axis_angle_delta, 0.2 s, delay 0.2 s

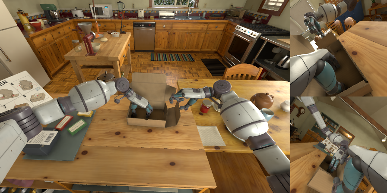R 696 -91 130, -3 56 -83, -4 82 56, 33, tips 24 21 138, 24 95 140, 8 54 93. L 686 119 23, 0 0 -100, -6 100 0, 60, tips 22 -19 153, 30 -99 155, 6 -99 154. Base. Head 9 41. Camera 160 12 647, 75 11 -66, 15 -99 0

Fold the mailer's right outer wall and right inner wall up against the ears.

right position: 0.0 7.5 2.1; rotation: 0.87 0.45 -0.20 0.4; gripper: 3.2; thumb: 0.1 0.2 0.1; index: 0.0 -0.1 0.0; middle: 0.0 0.0 0.0
left position: -0.1 -0.1 -2.2; rotation: -1.00 0.02 -0.08 1.2; gripper: 5.9; thumb: -0.1 -0.4 0.0; index: 0.0 -0.6 0.0; middle: 0.0 0.0 0.0
base: 0.0 0.0 0.0
